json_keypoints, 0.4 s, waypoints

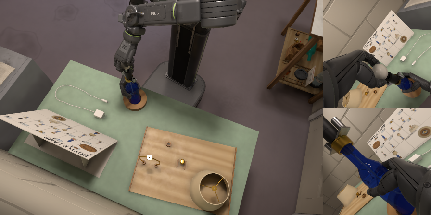R 434 -1 133, 24 97 -3, 97 -24 1, 46, tips 13 7 105, 18 66 105, 4 66 106, -10 68 102, -23 76 91. L 435 -20 352, -1 3 -100, -100 3 1, 37, tips 12 -13 104, 20 -62 105, 5 -62 105, -9 -36 47, -18 -35 42. Base. Camera 789 371 1126, -33 -20 -92, -56 83 2
{"right": {"points": [406.0, -117.9, 136.7, 402.2, 6.4, 132.6, 466.6, -9.2, 132.9], "thumb": [12.9, 7.3, 104.9], "index": [18.0, 66.2, 105.5], "middle": [3.5, 66.2, 105.6], "ring": [-10.4, 67.9, 102.3], "little": [-23.0, 76.0, 91.4]}, "left": {"points": [435.6, -24.5, 471.6, 406.5, -19.6, 351.9, 463.4, -21.3, 351.5], "thumb": [12.4, -12.5, 104.3], "index": [20.1, -62.4, 105.1], "middle": [5.0, -61.7, 105.2], "ring": [-8.9, -35.9, 46.8], "little": [-18.4, -35.4, 42.4]}, "base": [0.0, 0.0, 0.000]}

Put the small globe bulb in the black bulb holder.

{"right": {"points": [406.4, -118.4, 136.1, 409.9, 4.2, 132.2, 459.6, -7.9, 132.4], "thumb": [10.3, 36.3, 101.0], "index": [17.7, 50.4, 103.5], "middle": [4.0, 55.7, 103.2], "ring": [-10.0, 60.9, 101.3], "little": [-23.4, 75.8, 91.1]}, "left": {"points": [435.6, -23.9, 461.5, 414.0, -19.2, 341.7, 456.0, -20.5, 341.4], "thumb": [13.9, -31.4, 100.5], "index": [18.8, -53.1, 103.3], "middle": [4.8, -53.4, 102.5], "ring": [-8.6, -35.7, 47.0], "little": [-17.9, -34.6, 43.1]}}
